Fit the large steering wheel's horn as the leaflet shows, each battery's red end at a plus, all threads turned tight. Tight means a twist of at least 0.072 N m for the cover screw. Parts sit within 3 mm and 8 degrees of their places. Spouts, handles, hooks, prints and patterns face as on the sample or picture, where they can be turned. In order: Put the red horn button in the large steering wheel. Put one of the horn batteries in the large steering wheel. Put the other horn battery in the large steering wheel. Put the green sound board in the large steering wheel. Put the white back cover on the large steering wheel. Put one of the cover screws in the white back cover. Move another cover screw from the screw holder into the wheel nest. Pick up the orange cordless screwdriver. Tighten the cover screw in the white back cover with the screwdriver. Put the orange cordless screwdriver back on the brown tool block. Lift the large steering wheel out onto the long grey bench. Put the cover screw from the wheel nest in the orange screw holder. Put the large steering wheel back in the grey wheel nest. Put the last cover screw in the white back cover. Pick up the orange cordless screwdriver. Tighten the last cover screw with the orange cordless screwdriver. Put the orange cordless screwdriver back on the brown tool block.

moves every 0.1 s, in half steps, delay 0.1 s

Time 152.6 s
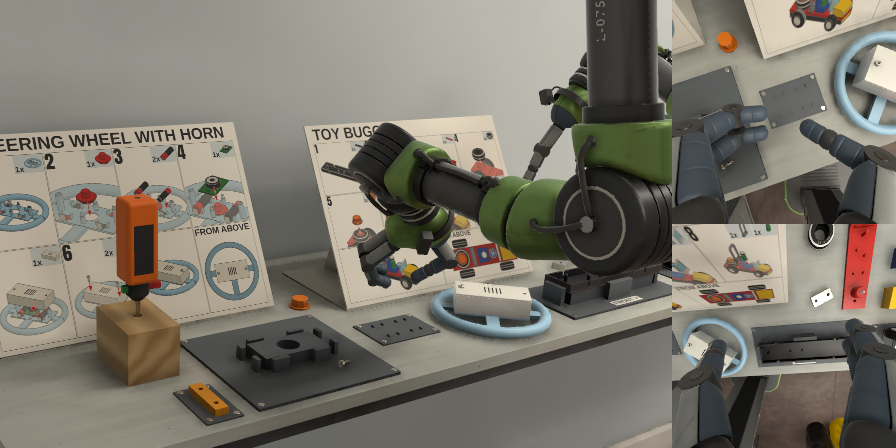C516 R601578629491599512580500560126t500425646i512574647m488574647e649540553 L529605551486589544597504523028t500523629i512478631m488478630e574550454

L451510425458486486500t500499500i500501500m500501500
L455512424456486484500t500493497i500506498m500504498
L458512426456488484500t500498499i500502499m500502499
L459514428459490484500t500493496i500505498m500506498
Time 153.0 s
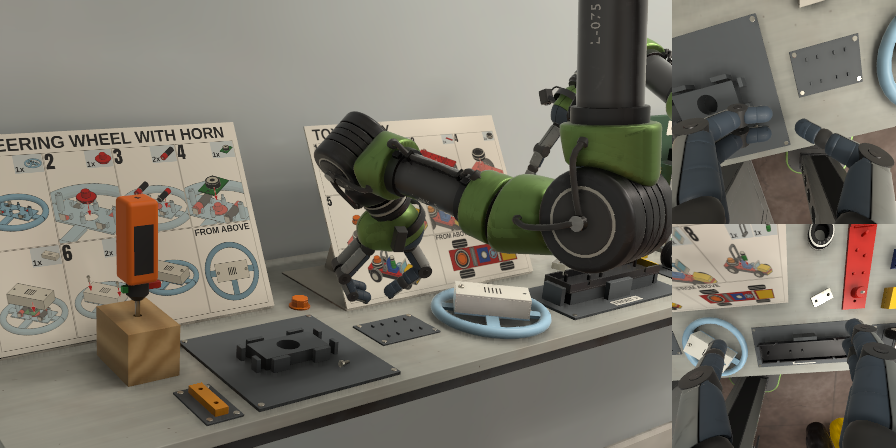C516 R601578629491599512580500560126t500425646i512574647m488574647e649540553 L521607538492597521596502529020t500518628i512482630m488481630e572551461

L462522433468492487500t500499500i500501500m500500501
L465528439476494490500t500502502i500500501m500500501
L470530450484496493500
L475528463
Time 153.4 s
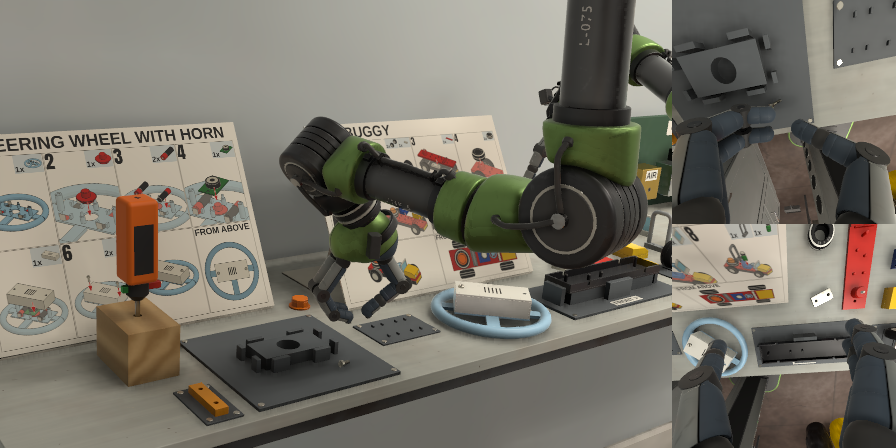C516 R601578629491599512580500560126t500425646i512574647m488574647e649540553 L515611527499600503594500534017t500517628i512483630m488483630e568552466

L484520479
L493510490499500501500
hold
hold
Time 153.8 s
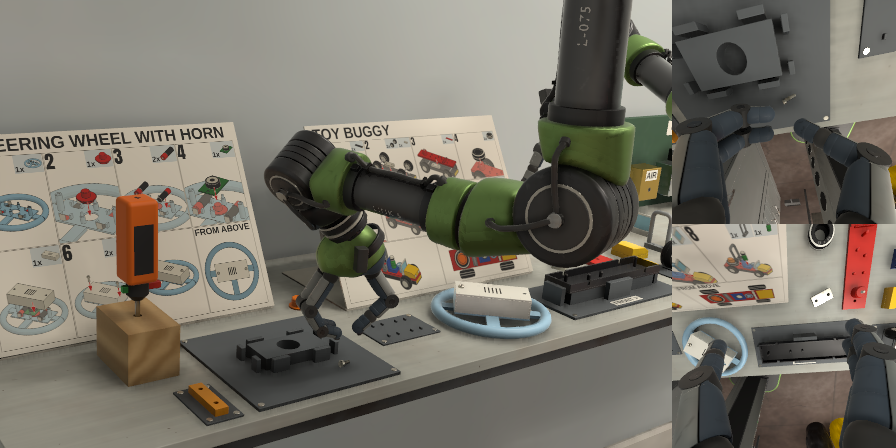C516 R601578629491599512580500560126t500425646i512574647m488574647e649540553 L512614523500600500594500534019t500518630i512483630m488483630e566553468

hold
hold
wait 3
L501510499
L501520496
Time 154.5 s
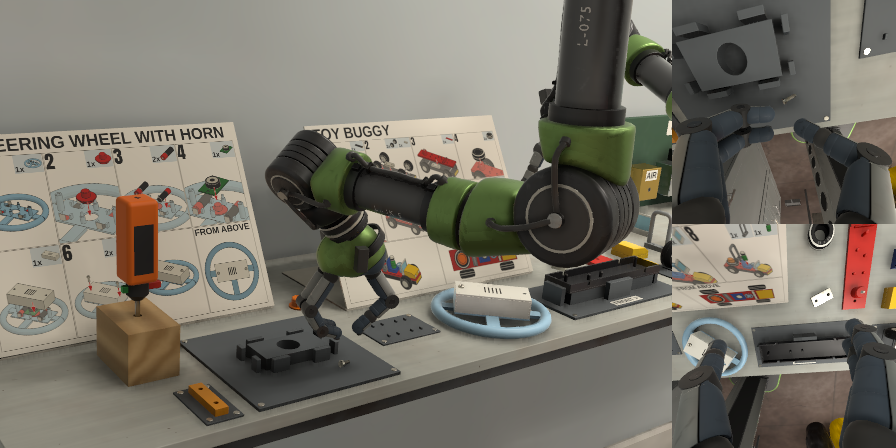C516 R601578629491599512580500560126t500425646i512574647m488574647e649540553 L512614523500600500594500534019t500519630i512483630m488483630e567553468

L501532496500498500500
L501540496
L500540497
L500538497
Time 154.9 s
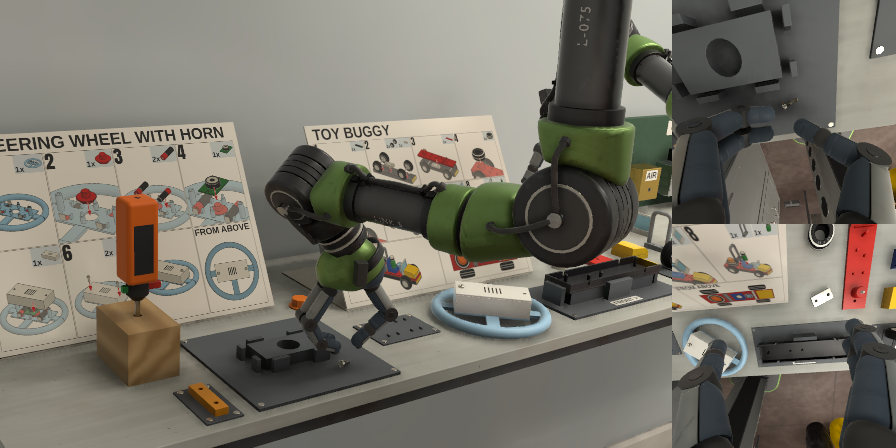C516 R601578629491599512580500560126t500425646i512574647m488574647e649540553 L512620523500600500594500535019t500519630i512483630m488483630e566553468

L500530497
L501522499
hold
hold
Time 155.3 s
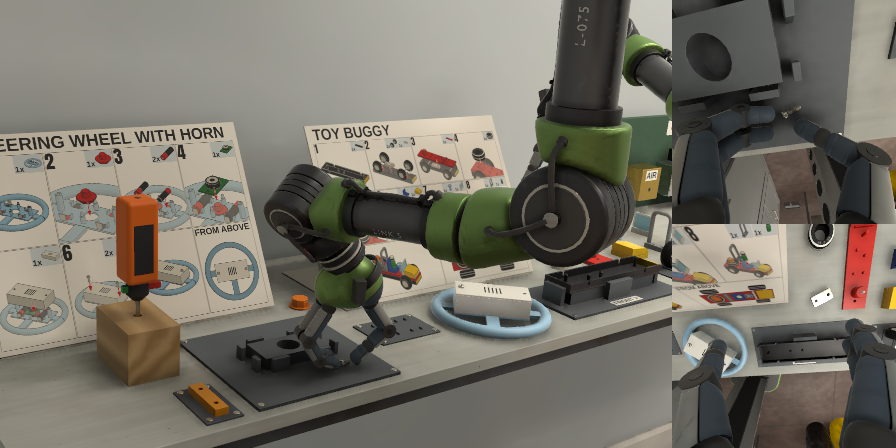C516 R601578629491599512580500560126t500425646i512574647m488574647e649540553 L512625523500600500594500535019t500519630i512483630m488483630e566553468

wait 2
L501500499
L501502499
L501504499
L501506499
L501508499
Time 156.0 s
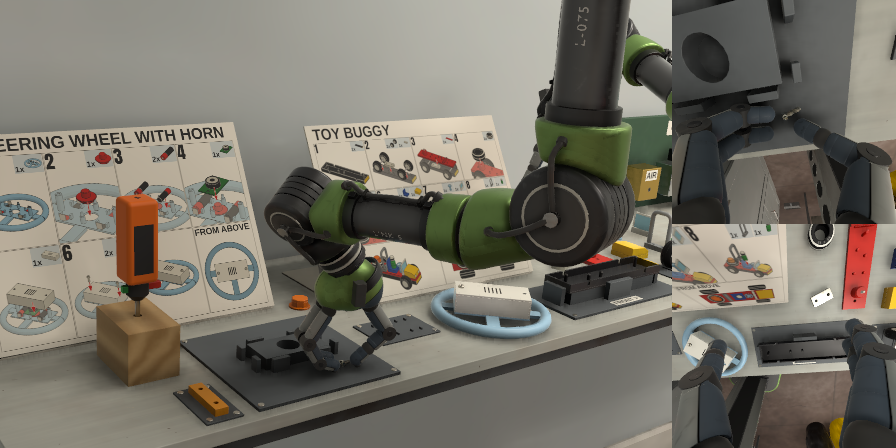C516 R601578629491599512580500560126t500425646i512574647m488574647e649540553 L512626523500600500594500535019t500519630i512483630m488483630e566553469

L501508499
L501498499
hold
hold
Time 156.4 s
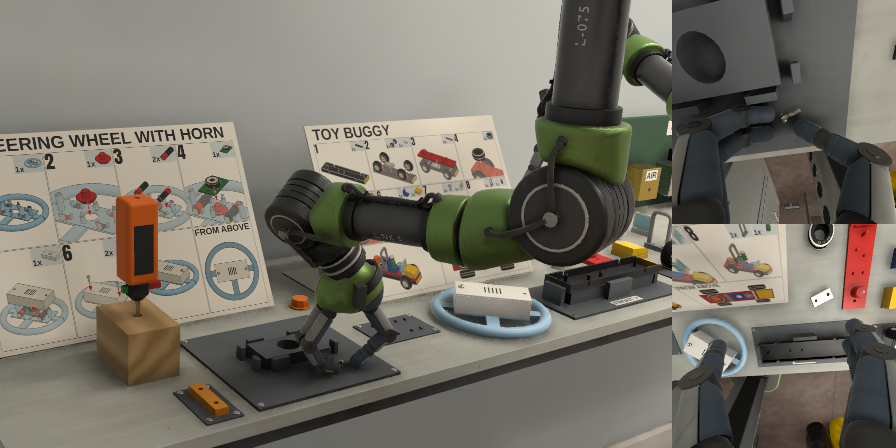C516 R601578629491599512580500560126t500425646i512574647m488574647e649540553 L512627523500600500594500535018t500518629i512483630m488483630e565553469

hold
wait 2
Lt500496500i500504500m500504500
Lt500495500i500505500
Lt500495500m500505500
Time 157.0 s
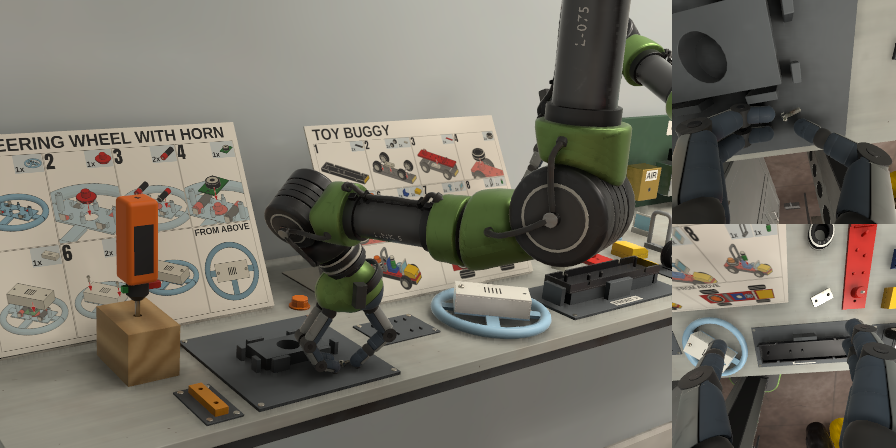C516 R601578629491599512580500560126t500425646i512574647m488574647e649540553 L512626523500600500594500535018t500518630i512483630m488483630e566553469

Lt500495500i500505500m500505500
Lt500495500i500505500m500505500
Lt500495500i500505500m500505500
Lt500495500i500505500m500505500
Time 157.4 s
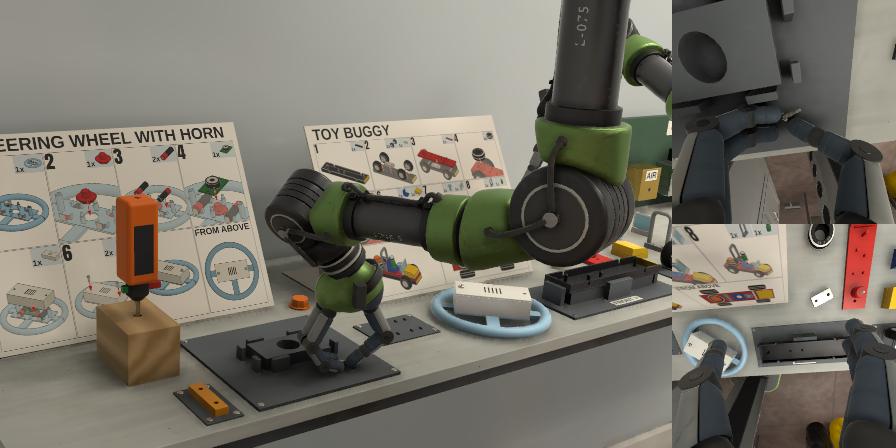C516 R601578629491599512580500560126t500425646i512574647m488574647e649540553 L512626523500600500594500535005t500512630i512489630m488489630e566553469

L500500497t500499500i500500501m500505500
Lt500499499i500501499m500499500
Lt500498498i500503498m500500499
L500502500t500496497i500504497m500500498
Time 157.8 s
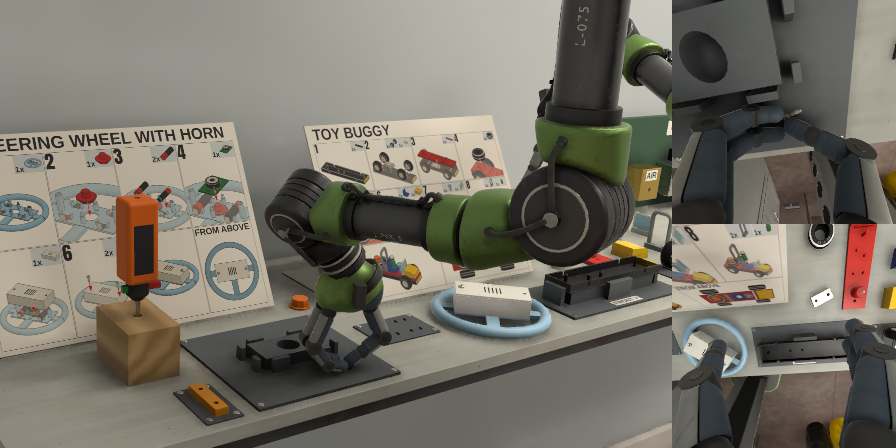C516 R601578629491599512580500560126t500425646i512574647m488574647e649540553 L512626523500600500594500535000t500509630i512491631m488494630e566553469

hold
hold
Lt500499500i500502500m500500501
Lt500500501i500501500
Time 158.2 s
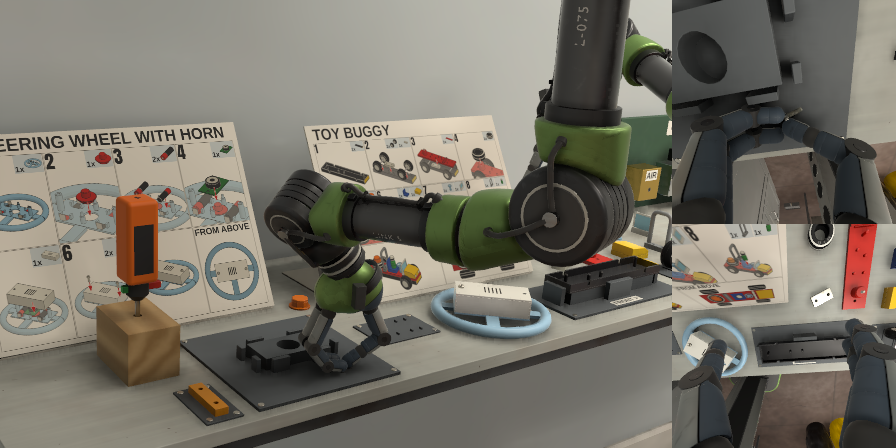C516 R601578629491599512580500560126t500425646i512574647m488574647e649540553 L512627523500600500594500535000t500507628i512492630m488494629e565553469

hold
Lt500499500i500502499
hold
Lt500498499
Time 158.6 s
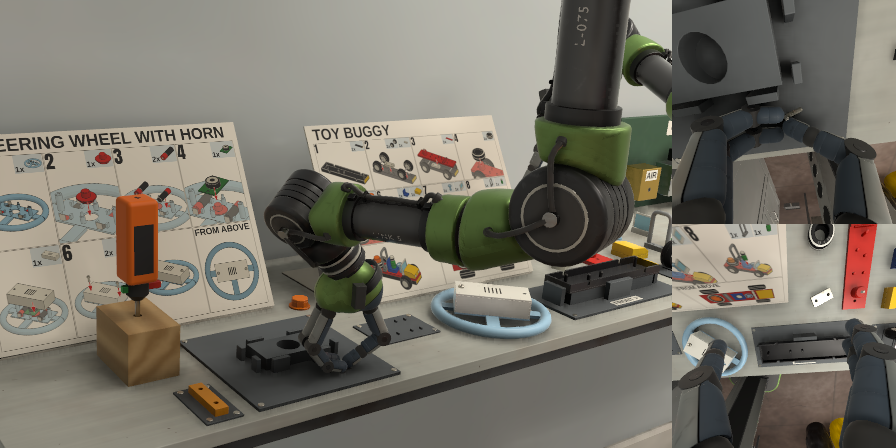C516 R601578629491599512580500560126t500425646i512574647m488574647e649540553 L512627523500600500594500535000t500507629i512491630m488493630e565553469

Li500503499m500501499
Lt500498499
hold
Lt500498499m500501500
hold
L501498499
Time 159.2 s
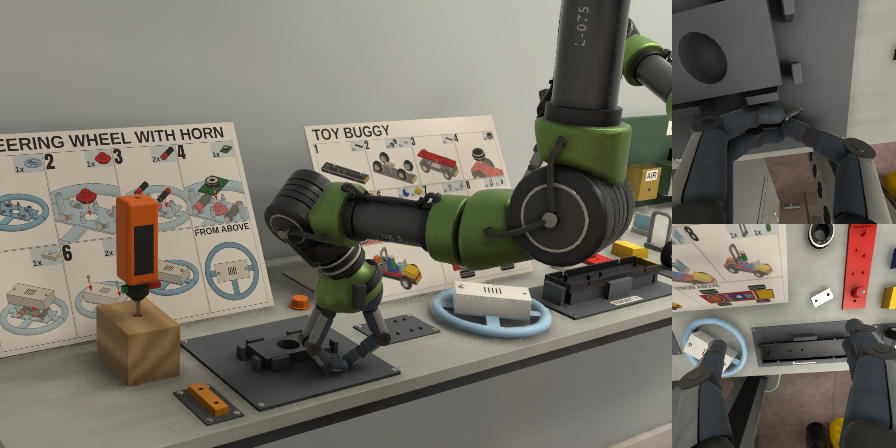C516 R601578629491599512580500560126t500425646i512574647m488574647e649540553 L512627523500600500594500535000t500507628i512492630m488494629e565553469

L501498499500492500500
L503498497501482499500
L503498497501470499500
L506498497500460500500t500498499i500502499
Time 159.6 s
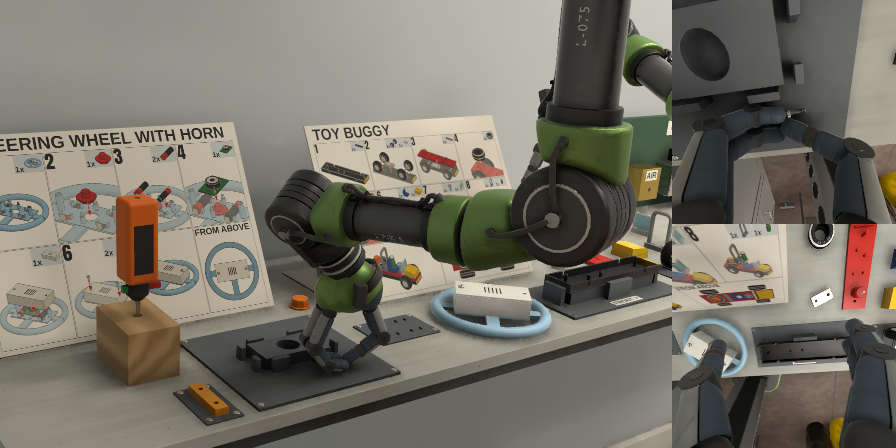C516 R601578629491599512580500560126t500425646i512574647m488574647e649540553 L512626523500600500592500540000t500506628i512493630m488495629e566553468

L507498499500456500500i500502499m500501499
L507498499500454500500
L504498499500456500500m500501500
L506500497500458500500m500501500
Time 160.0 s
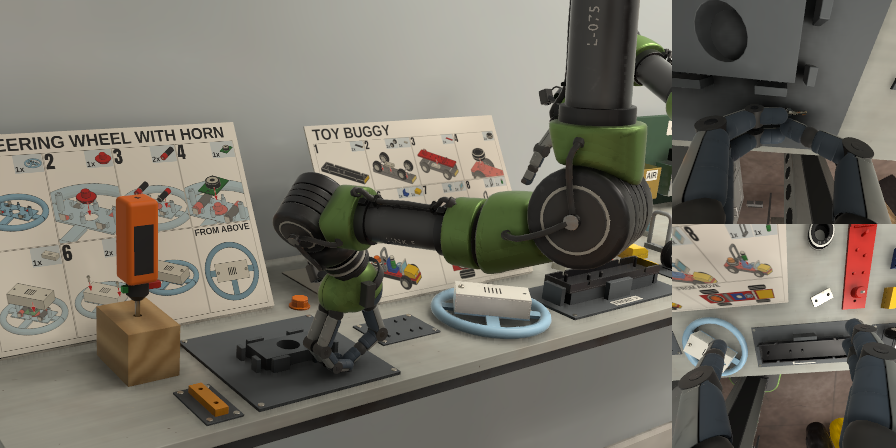C516 R601578629491599512580500560126t500425646i512574647m488574647e649540553 L513626523500600500579500562000t500505627i512495629m488495629e569552466

L504502499500468500500
L504502499500480500500t500500501i500500501m500500501
L501502499
hold
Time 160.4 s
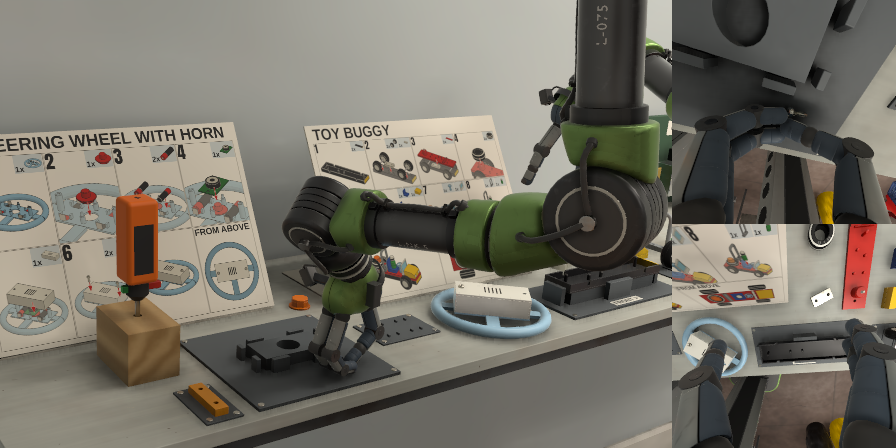C516 R601578629491599512580500560126t500425646i512574647m488574647e649540553 L514627523500600500566500575000t500505628i512494630m488495630e573552464

Lt500497499i500502499m500502499
Li500503499
Lm500503499
Lt500499500i500501500m500501500
hold
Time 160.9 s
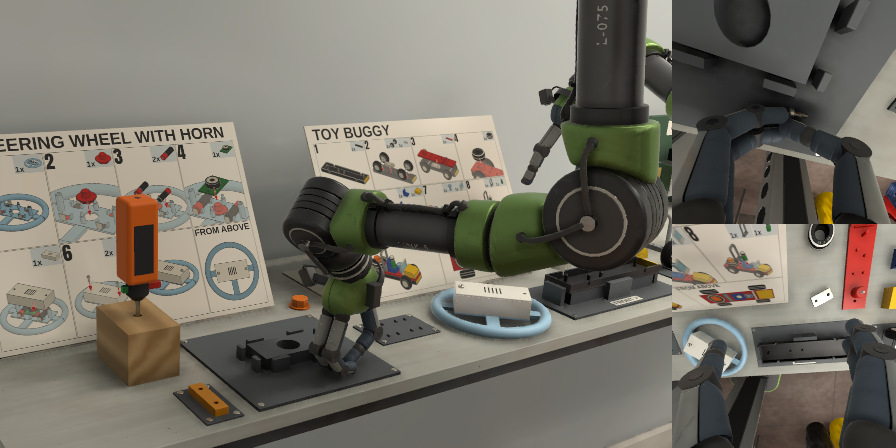C516 R601578629491599512580500560126t500425646i512574647m488574647e649540553 L513627523500600500566500575000t500504628i512495630m488495630e573552464

hold
L501496496
L500492494501500499500t500499500
L500486494t500504500i500497500m500497500
L500482500t500510500i500491500m500491500
L503484511t500513500i500488500m500488500
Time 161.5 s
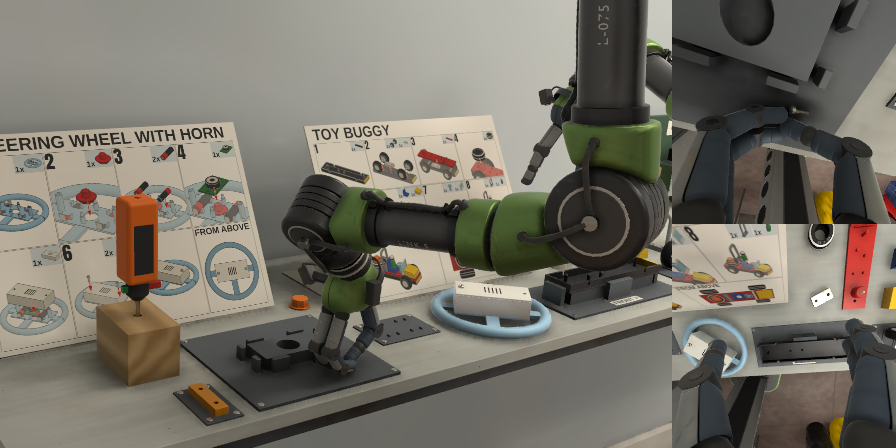C516 R601578629491599512580500560126t500425646i512574647m488574647e649540553 L513626522501600500566499575000t500505629i512495631m488495630e573552464

L507488521500502500500
L508492528
L508494528500504500500
L507498524
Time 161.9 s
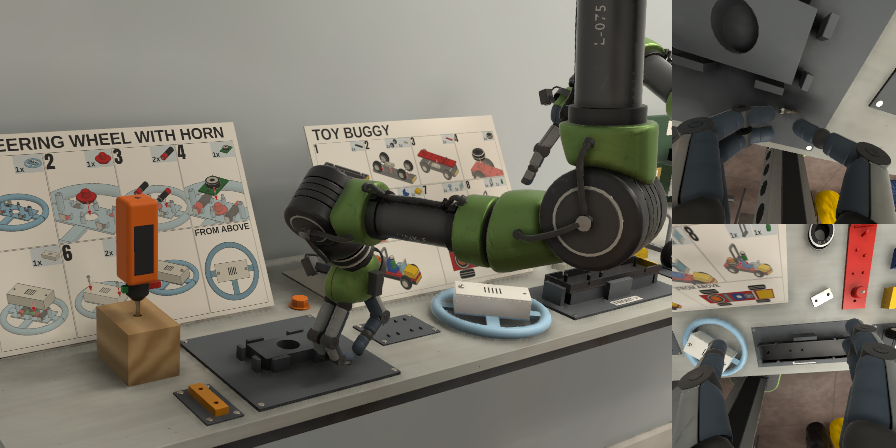C516 R601578629491599512580500560126t500425646i512574647m488574647e649540553 L514623526501600500567499574017t500518629i512483631m488483630e572552464

L506500517
L503502508
hold
hold
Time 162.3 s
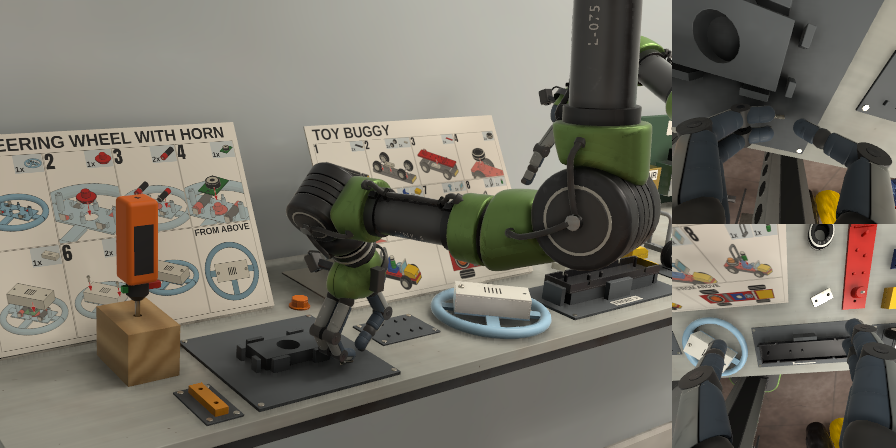C516 R601578629491599512580500560126t500425646i512574647m488574647e649540553 L515624529501600500568499574018t500518629i512483631m488483630e570552465

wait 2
L500502500
L500508500
L500510500
L501512499
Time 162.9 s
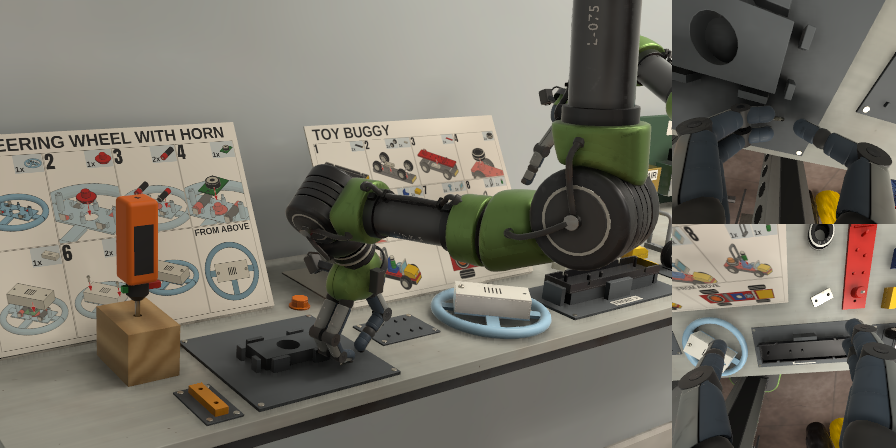C516 R601578629491599512580500560126t500425646i512574647m488574647e649540553 L515625529501600500568499574018t500518629i512483631m488483630e570552465

L501508499
L503506497
L504502496
L506500492
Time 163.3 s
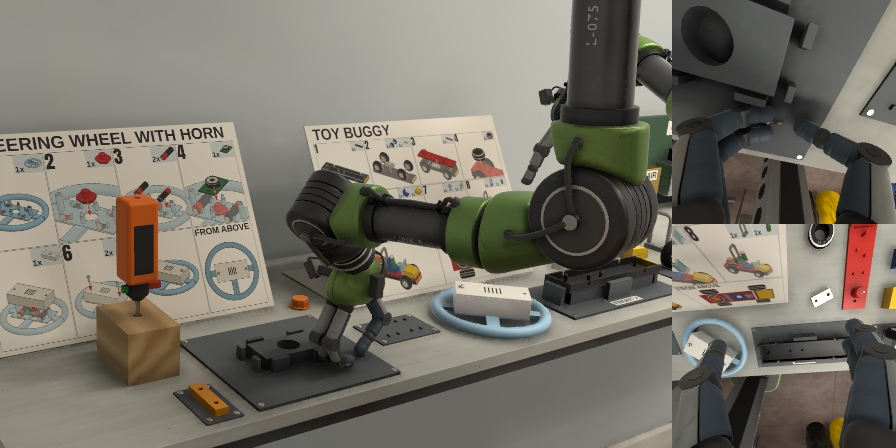C516 R601578629491599512580500560126t500425646i512574647m488574647e649540553 L515626529501600500568499574018t500518629i512483631m488483630e570552465

L507498490
L510498490
L511500492
L511500492
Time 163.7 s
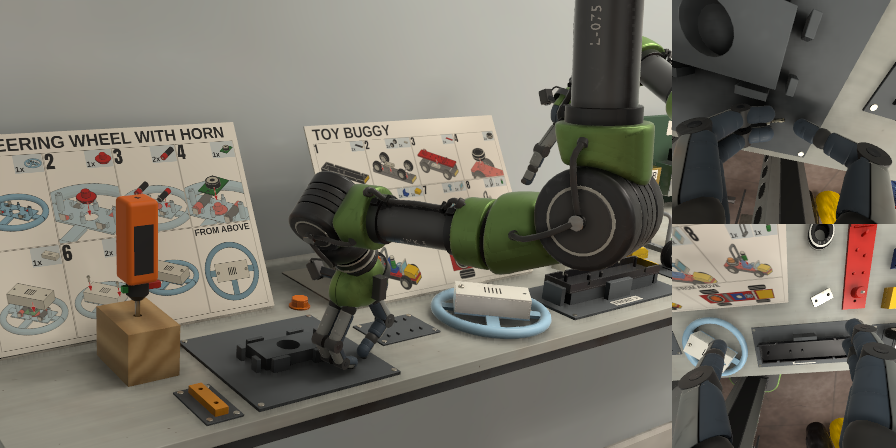C516 R601578629491599512580500560126t500425646i512574647m488574647e649540553 L516626528501600500568499574018t500518629i512483631m488483630e571552464

L511500492
L511498494
hold
hold
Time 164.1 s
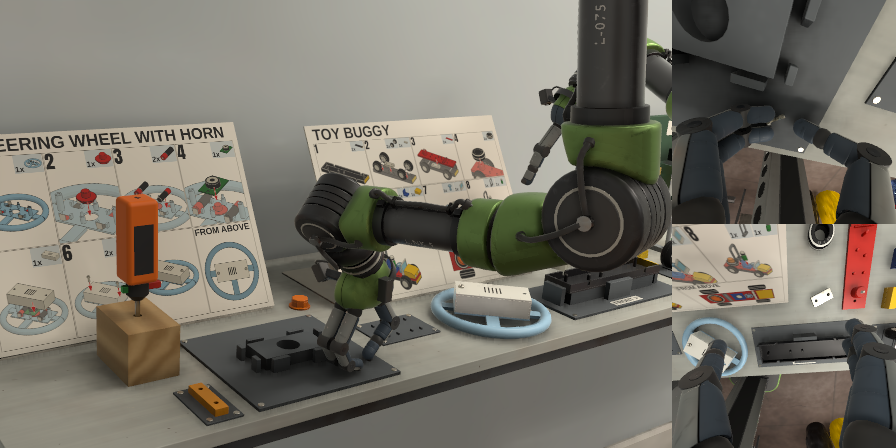C516 R601578629491599512580500560126t500425646i512574647m488574647e649540553 L518626527501600500568499574018t500518629i512483631m488483630e573552463

hold
hold
L499496499
L499492499
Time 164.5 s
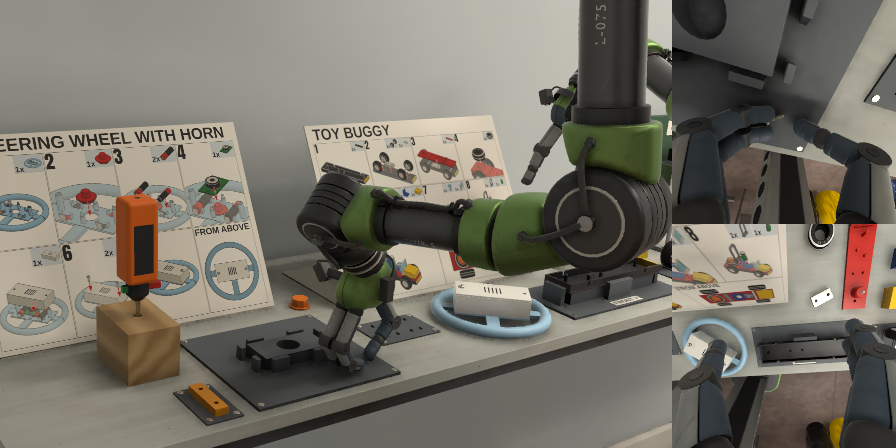C516 R601578629491599512580500560126t500425646i512574647m488574647e649540553 L518626527501600500568499574018t500518629i512483631m488483630e573551463

L500486497501502501500
L501482496501508501500
L499484493500520500500
L496488490500532500500
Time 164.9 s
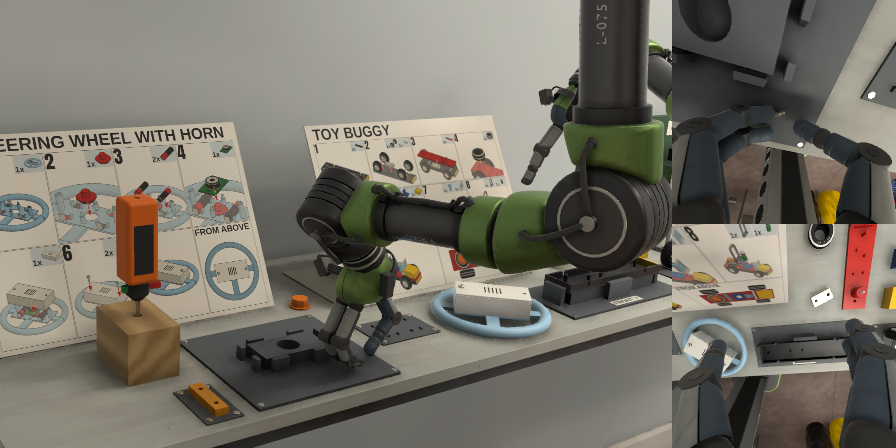C516 R601578629491599512580500560126t500425646i512574647m488574647e649540553 L518624526500600500569499572018t500518629i512483631m488483630e573551462

L494494489500542500500
L493498487500546500500
L493500487500548500500
L493500487500548500500
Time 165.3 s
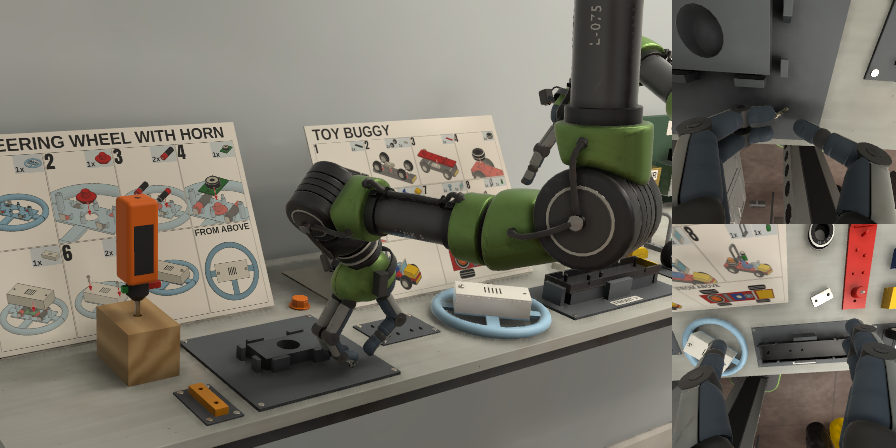C516 R601578629491599512580500560126t500425646i512574647m488574647e649540553 L517623525500600500584499554018t500518629i512483631m488483630e571552464

L493502487500546500500
L494506489499544501500
L496510490499536501500
L496512493500526500500
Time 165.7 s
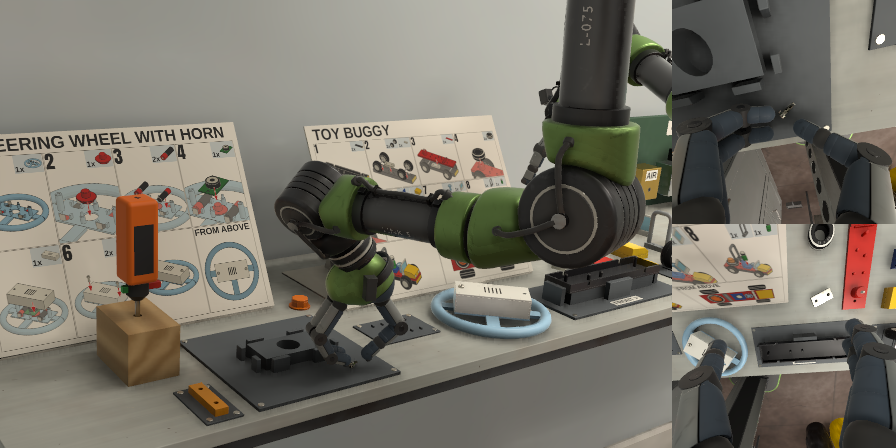C516 R601578629491599512580500560126t500425646i512574647m488574647e649540553 L516624523500600500596500529018t500518629i512483631m488483630e568552467

L500510494500514500500
hold
hold
hold
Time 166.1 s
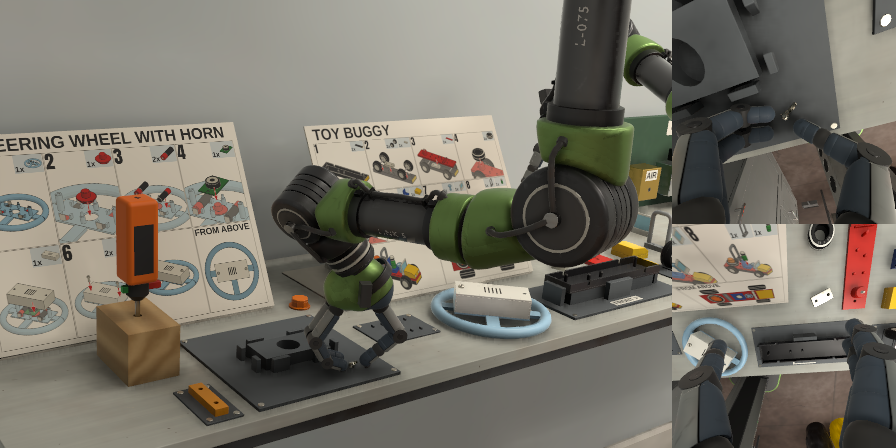C516 R601578629491599512580500560126t500425646i512574647m488574647e649540553 L515625522500600500598500521018t500518629i512483631m488483630e566553468

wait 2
L499502499500502500500
L499504499
L500506497
L501508499
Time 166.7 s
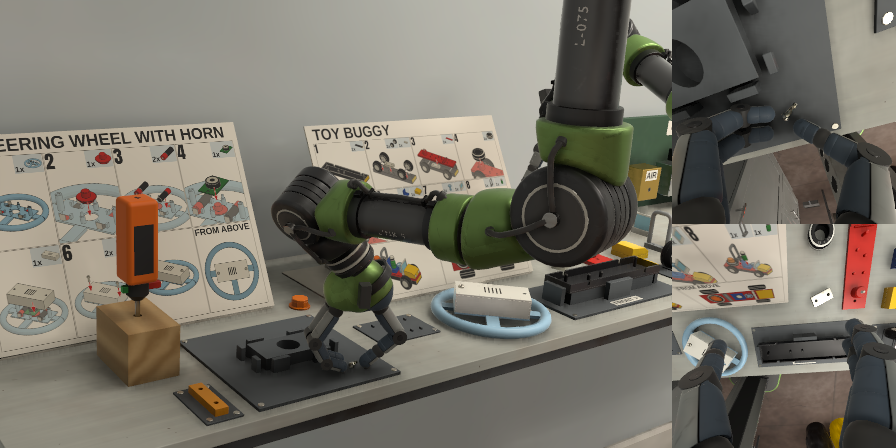C516 R601578629491599512580500560126t500425646i512574647m488574647e649540553 L515626522500600500598500520018t500518629i512483631m488483630e566553468

L501508499
hold
L501498499t500501501
Lt500502502
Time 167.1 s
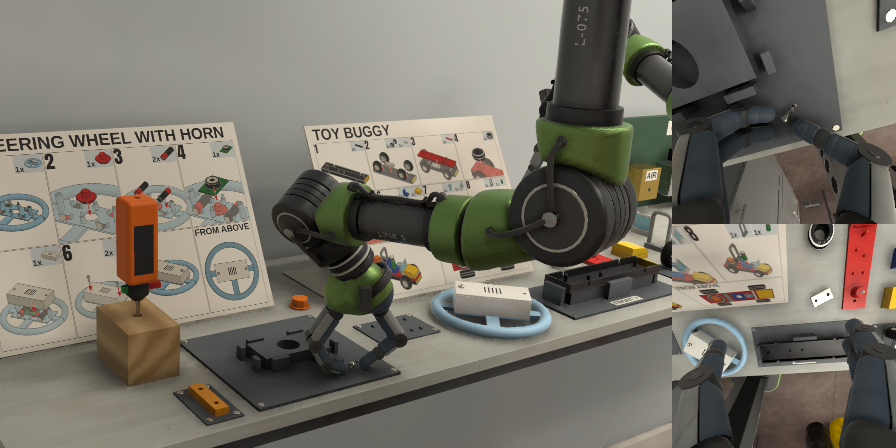C516 R601578629491599512580500560126t500425646i512574647m488574647e649540553 L515627522500600500598500520017t500517628i512483631m488483630e566553468

hold
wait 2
Lt500502501
Lt500496500i500505500m500505500
Lt500495500
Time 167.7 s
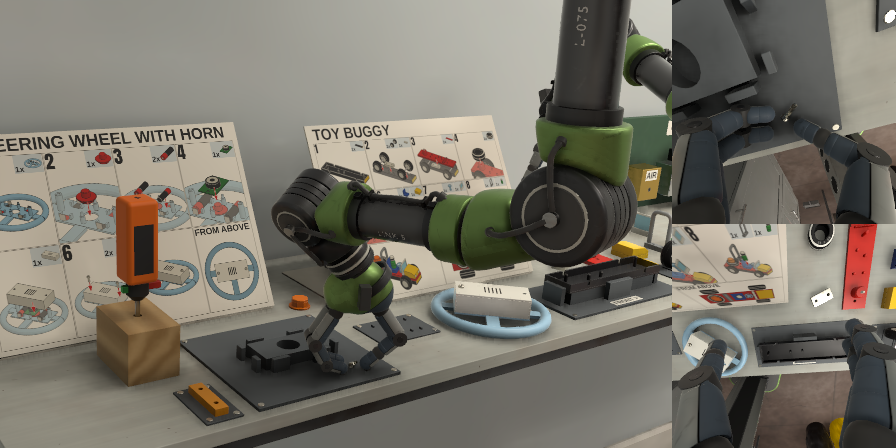C516 R601578629491599512580500560126t500425646i512574647m488574647e649540553 L515626522500600500598500520018t500518629i512483631m488483630e566553468

Li500505500m500505500
Lt500495500i500505500m500505500
Lt500495500i500505500m500505500
Li500505500m500505500
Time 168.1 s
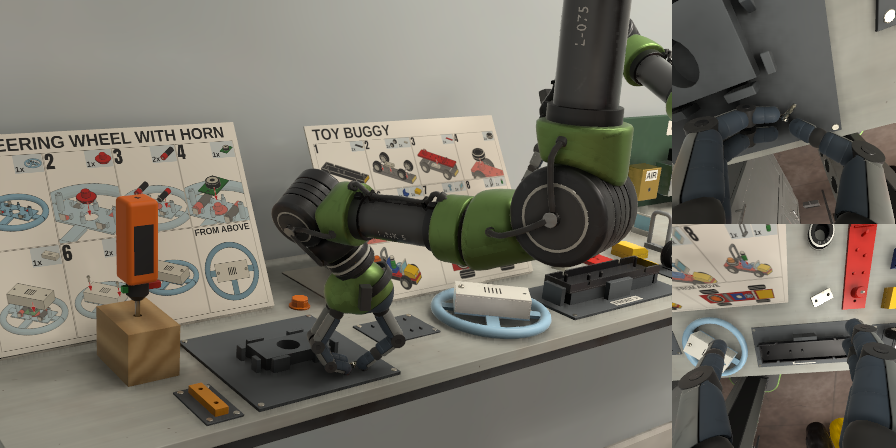C516 R601578629491599512580500560126t500425646i512574647m488574647e649540553 L515627522500600500598500520008t500513629i512488631m488488630e566553468

Lt500496500i500505500m500505500
Lt500500501i500501500m500505500
Lt500499499i500501499m500500499
Lt500498498i500502498m500500499
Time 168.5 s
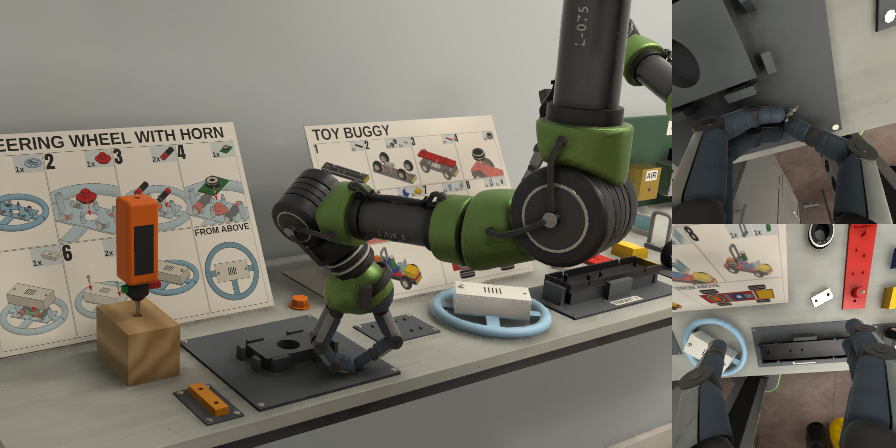C516 R601578629491599512580500560126t500425646i512574647m488574647e649540553 L515626522500600500598500520000t500509629i512492631m488494631e566553468

L500502500
Lt500496498i500504498m500502499
hold
hold
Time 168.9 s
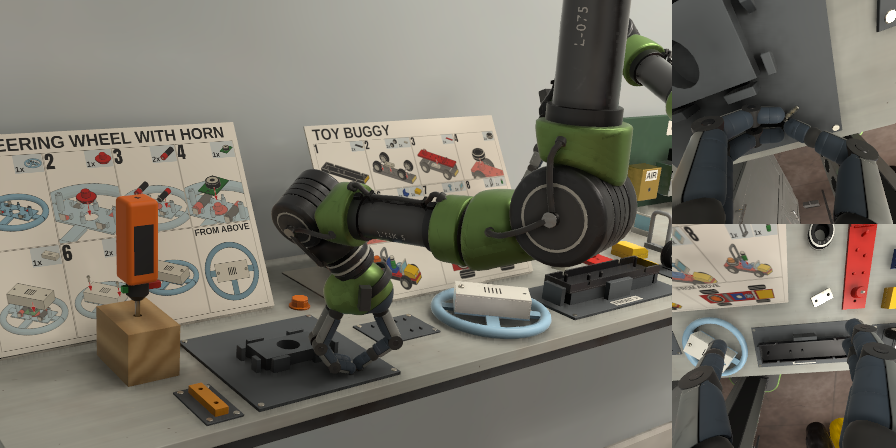C516 R601578629491599512580500560126t500425646i512574647m488574647e649540553 L515627522500600500598500520000t500508628i512492630m488494630e566553468

L500500497t500498500
Lt500499500
hold
L501502499
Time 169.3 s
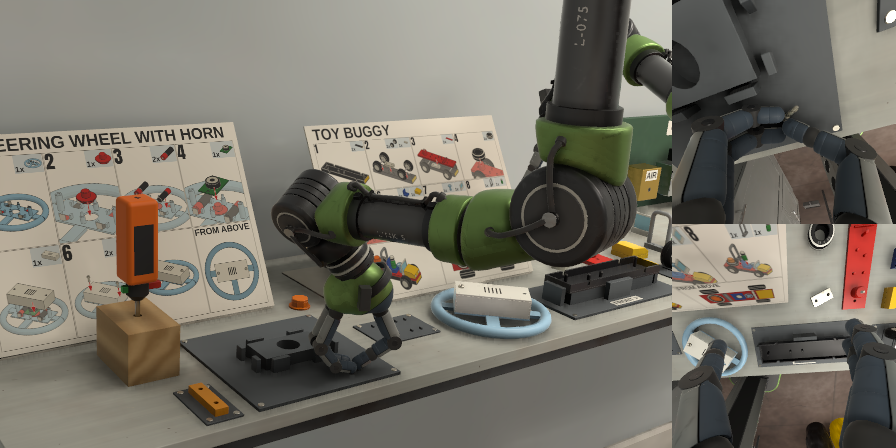C516 R601578629491599512580500560126t500425646i512574647m488574647e649540553 L515627522500600500598500520000t500507628i512492631m488495629e566553468

hold
hold
L501500499
hold
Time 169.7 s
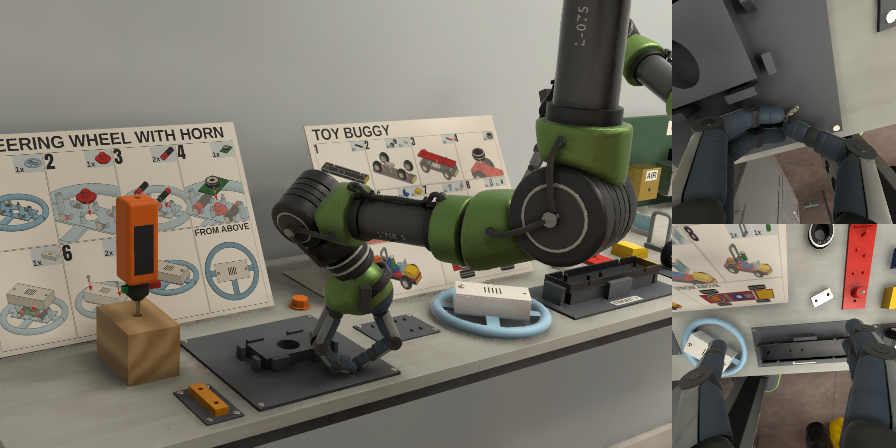C516 R601578629491599512580500560126t500425646i512574647m488574647e649540553 L515627522500600500598500520000t500507628i512492631m488495629e566553468

hold
L501496499
L501492499503500500500
L500488497507500501500i500505497
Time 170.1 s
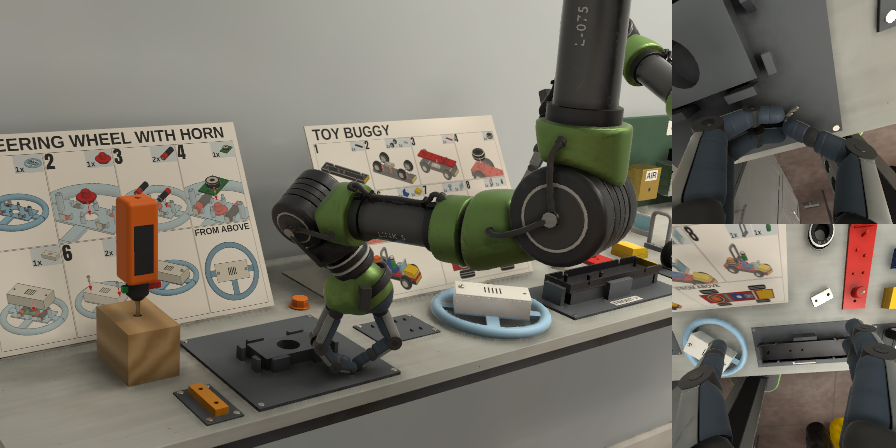C516 R601578629491599512580500560126t500425646i512574647m488574647e649540553 L515627522500600500598500520000t500507628i512492631m488495629e566553468

L500484497511500503500
L501482496514500503500
L501480499516500504500
L501486499511500503500
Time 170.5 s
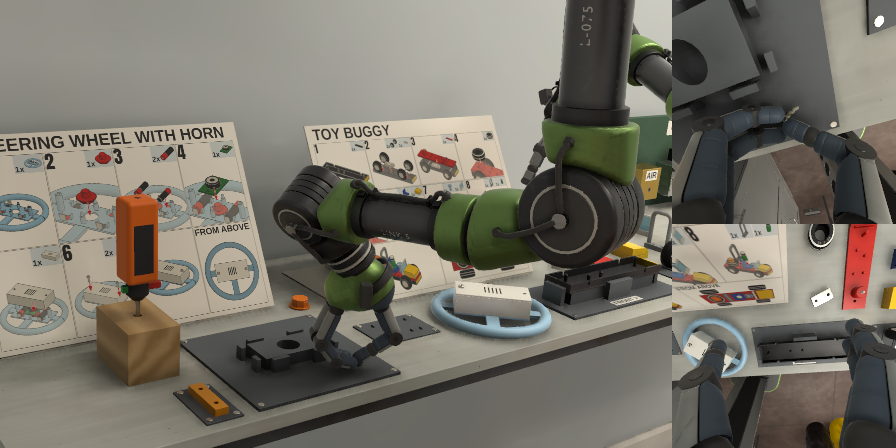C516 R601578629491599512580500560126t500425646i512574647m488574647e649540553 L515625522499600505598500520000t500508628i512492631m488495629e568552467

hold
hold
hold
L494490494499506513500
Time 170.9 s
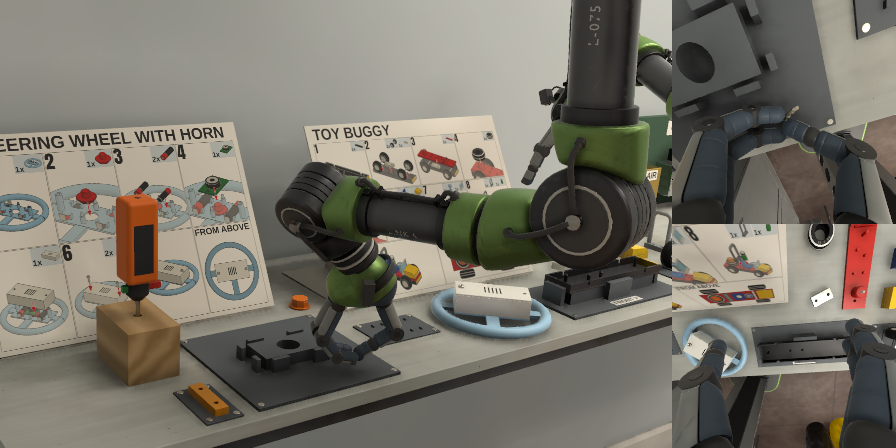C516 R601578629491599512580500560126t500425646i512574647m488574647e649540553 L515623522498599510598500520000t500508628i512492631m488495629e570552466

L487480490496514527500
L476472484493518535500
L468472479490518538500
L455474474487518535500
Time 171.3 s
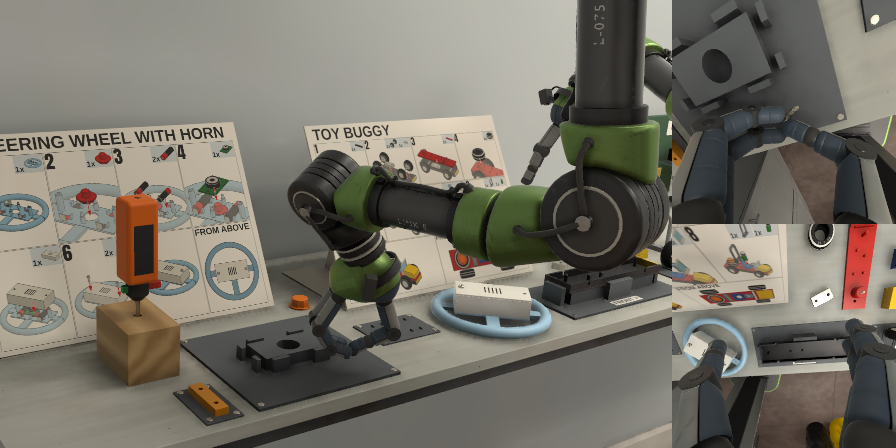C516 R601578629491599512580500560126t500425646i512574647m488574647e649540553 L512620521485598508598514513000t500508628i512492631m488495629e572552463

L449478472486518534500
L444480469484516532500
L441484466483516531500
L436484465482514530500
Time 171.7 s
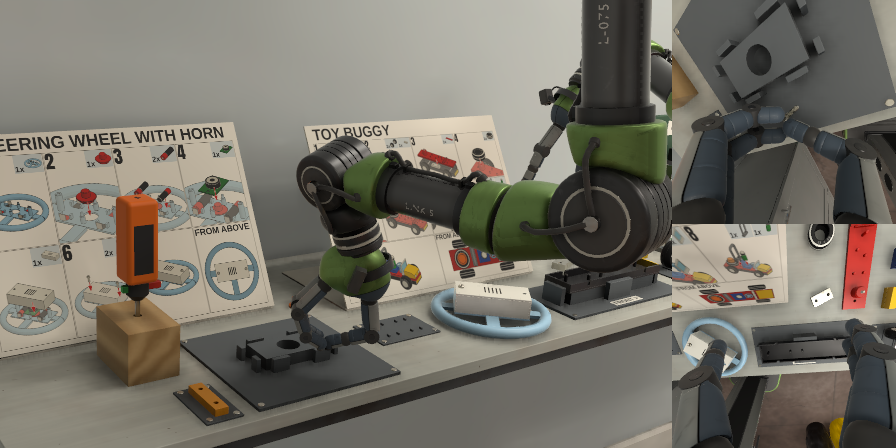C516 R601578629491599512580500560126t500425646i512574647m488574647e649540553 L503616516466594503594534501000t500508628i512492631m488495629e574551462

L434486462480514528500
L431488462479514527500t500499500i500506496
L434492462477514525500
L434494462477514523500
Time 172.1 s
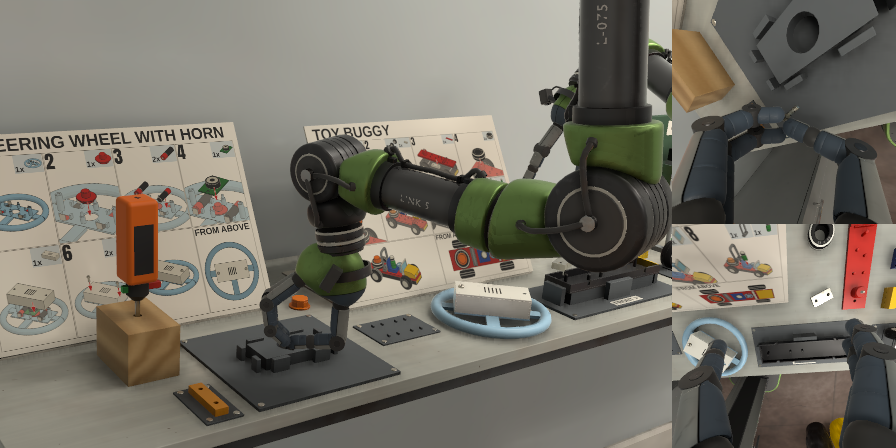C516 R601578629491599512580500560126t500425646i512574647m488574647e649540553 L491614510451587496587548489000t500508628i512492631m488495629e573551463

L435494463477512523500
L436496465476512521500
L441500466475512520500
L444504469475514517500
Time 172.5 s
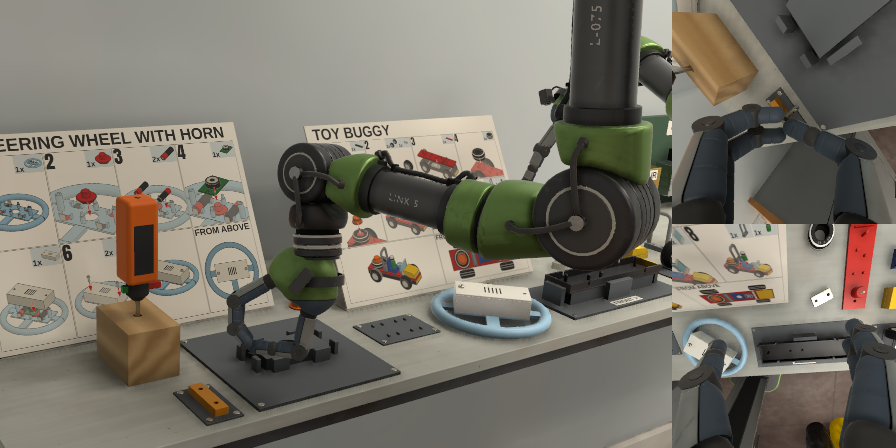C516 R601578629491599512580500560126t500425646i512574647m488574647e649540553 L480613504440579489579556475000t500508629i512492631m488495629e571552465

L449506472475514514500
L455508474475512514500
L460510477475512511500
L465512482475512511500
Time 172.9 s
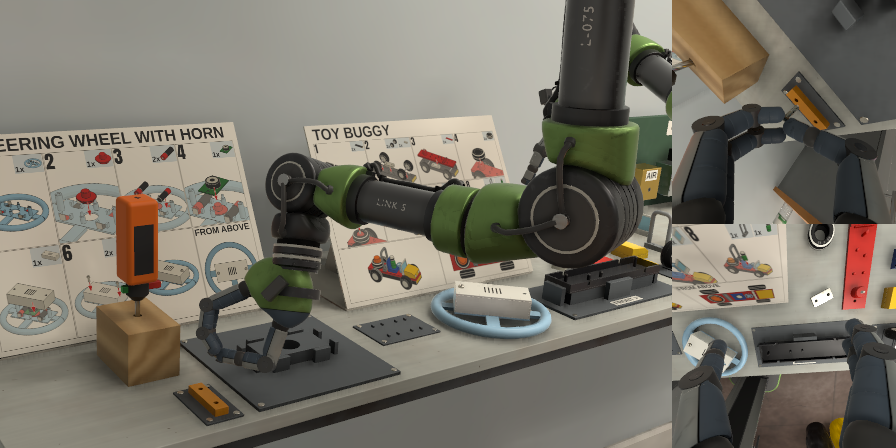C516 R601578629491599512580500560126t500425646i512574647m488574647e649540553 L471614499433572483572558461000t500508629i512492631m488495629e568552467

L473516484477512508500
L482520487479512507500
L489522491480510506500
L496518496486506503500
